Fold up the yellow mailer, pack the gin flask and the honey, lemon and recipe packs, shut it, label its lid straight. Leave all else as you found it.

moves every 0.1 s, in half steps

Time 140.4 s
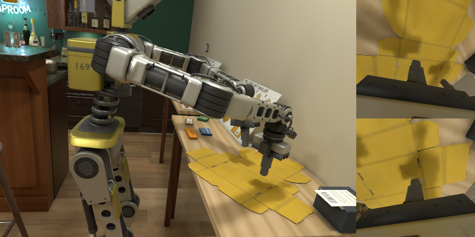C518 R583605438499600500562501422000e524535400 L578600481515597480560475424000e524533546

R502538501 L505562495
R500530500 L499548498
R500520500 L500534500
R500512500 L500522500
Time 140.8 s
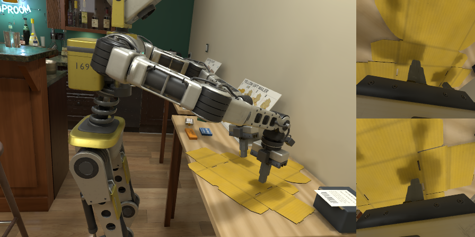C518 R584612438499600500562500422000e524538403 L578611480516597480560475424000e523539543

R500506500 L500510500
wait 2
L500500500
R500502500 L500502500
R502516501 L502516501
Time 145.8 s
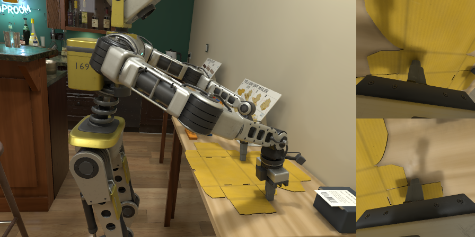C518 R586619423516599503519500402000e517541389 L580618486504596474514474405000e521544541

R475504498497510511500
R483504498498506509500
R500500500499504511500
R511494501499502513500
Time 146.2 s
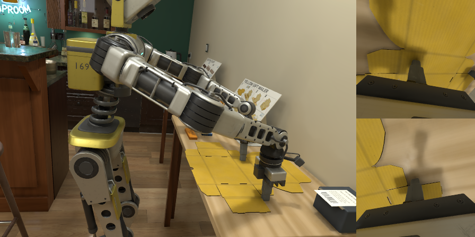C518 R583619422509600501515500401000e517541390 L580618486504596474514474405000e521545541

R513494503
R507496502
R502498501500498500500
hold
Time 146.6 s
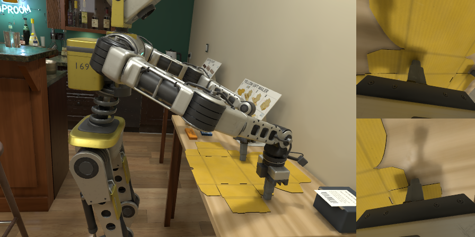C518 R584618423507600501515500401000e519541392 L580618486504596474514474405000e521545541

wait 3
R502502499
hold
R502502499
hold
hold
R512500507498500509500 L502512501
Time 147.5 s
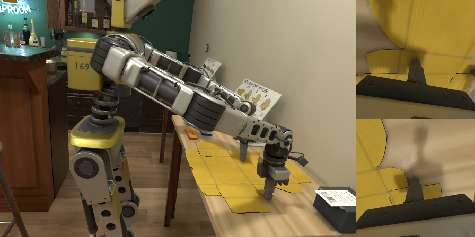C518 R584618423506600501515500401000e519541392 L580618486504596474514474405000e521545541

R520500511498498515500 L502514501
R514506515499498511500
R503514512
R499512511
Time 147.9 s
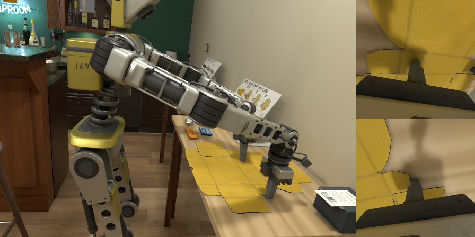C518 R587619425500600500516500401000e522542402 L580618486504596474514474405000e521545540

R501504510
R501492510
R502480506
R501470510
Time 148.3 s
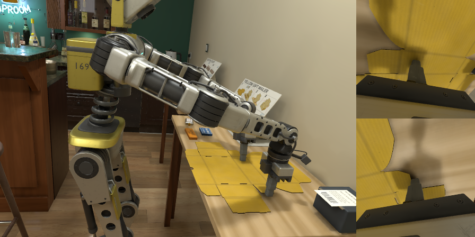C518 R586616426500600500516500401000e522541401 L580618486503597474514474405000e521545540

R500464516
R498462523
R496464532
R496468538
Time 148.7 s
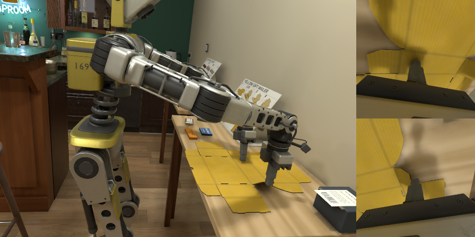C518 R586609430500600499516499401000e523538400 L580618486504597474514474405000e521545540

R495476545502500501500
R493486552511500503500
R493496553520500505500e502500506
R493510552528500505500
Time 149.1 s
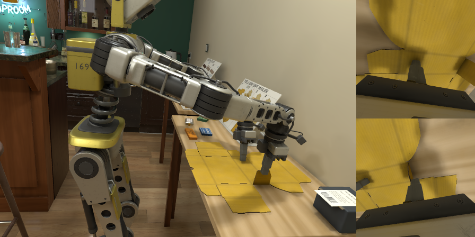C518 R584605441498600509516509402000e524536401 L580618486504596474514474405000e521545540

R494512547530500504500
R495522543528500505500
R496532540526500504500
R495542536519500503500
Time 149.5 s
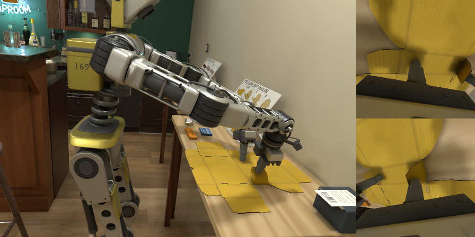C518 R583610450495596529515529406000e523541402 L580618486504596474514474405000e521545540

R496546530515500502500
R497542519509500502500
R501532510
R502520506
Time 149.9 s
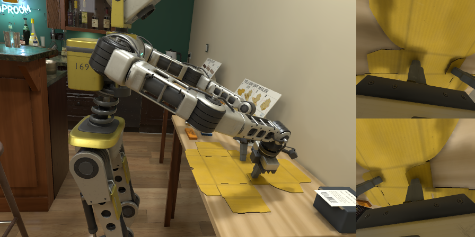C518 R582617454494594534515534407000e522546406 L580618486504596474514474405000e521545540

hold
hold
L492486510506500500500e505480519
L482460525515498502500
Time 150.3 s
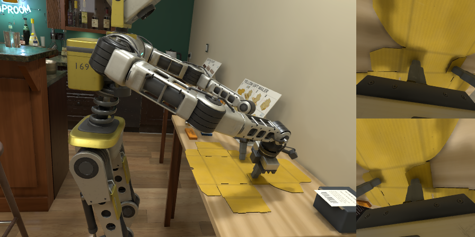C518 R582617454494594534515534407000e522547406 L578616488504597477514477404000e522543542

L474454567524498504500
L472472607531498506500
L476512620528498505500e492482562
L483544606520500505500e486502547
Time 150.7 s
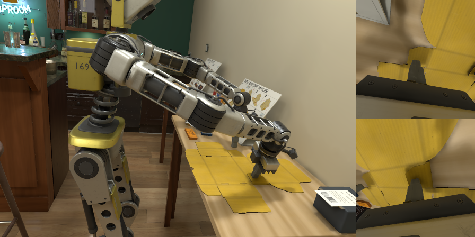C518 R582617454495594534515534407000e522547406 L573614509501600497516497401000e522536555

L490548563511500503500
L499534519
L502516493
L503502489
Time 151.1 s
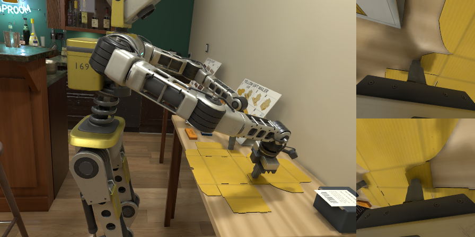C518 R582617454495594534515534407000e522546406 L572619513500600500516500401000e520539557

L501492489
L501480489
L502468485
L503462481
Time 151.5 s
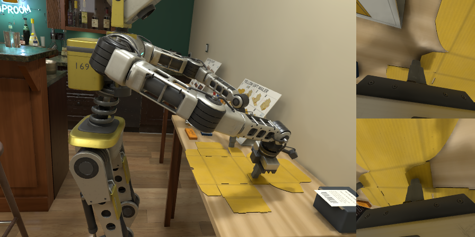C518 R582617454495594534515534407000e522546406 L573616513500600501516501401000e521537557

L505460474
L505462465
L507466457
L508474452
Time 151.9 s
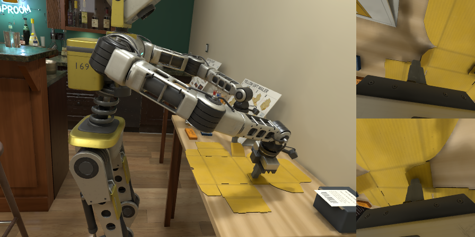C518 R582617454495594534515534407000e522546406 L573607508500600501516501401000e522534554

L509484448489500499500
L510494450479500497500e504500491
L508502452472500495500
L508510452469500494500
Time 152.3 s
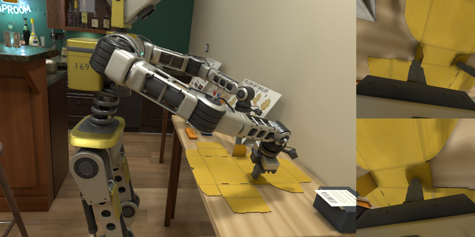C518 R582617454495594534515534407000e522547406 L575605496503599485516485402000e523534552

L509522454472500495500
L508532459474500496500
L507540463479500497500
L507546471485500498500
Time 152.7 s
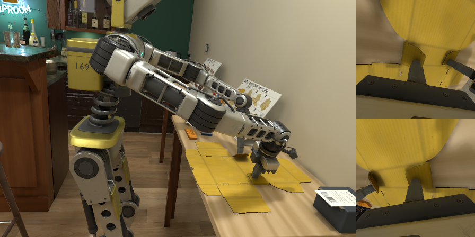C518 R582617454495594534515534407000e522547406 L576612487505595468515468407000e521541551

L505540480
L503532489498500499500
L501518496
hold
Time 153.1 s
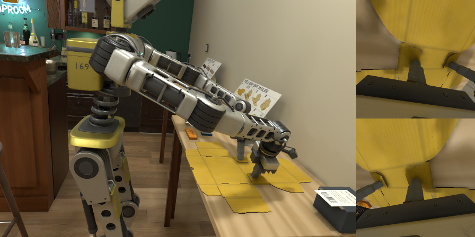C518 R582617454495594534515534407000e522546406 L577617485506594466515465407000e520545548

hold
R497478503
R489448505498500501500
R460444498496500499500e489470437
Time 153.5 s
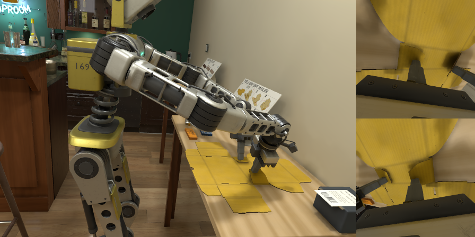C518 R581612454495594533515534407000e522544403 L577617485506594466515465407000e520545548

R425460489e473474412
R400476481496500501500
R380490478494500502500
R370508477494500500500
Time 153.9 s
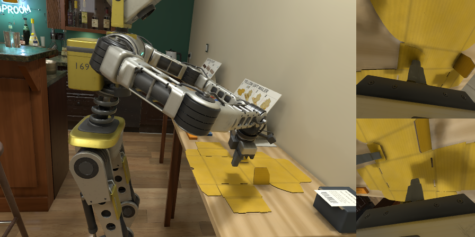C518 R557606451496596529515529406000e514540384 L577617485506594466515465407000e520545548

R367522475494500500500
R389536478494500502500
R437554488e476512481
R478558495
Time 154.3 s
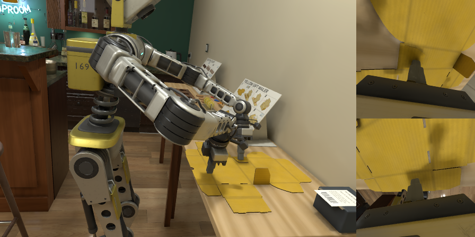C518 R539614447496597526515526405000e504542374 L577617485506594466515465407000e520545548

R496546499
R498528499 L501496496
L499470490
L484440488504500501500
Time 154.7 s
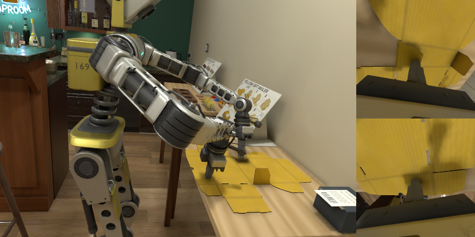C518 R538618447496596526515526405000e504544374 L576612484506594466515466407000e521544548

L451424496511500503500e508446539
L419432513519500503500
L397458533526500505500
L389482550529500507500
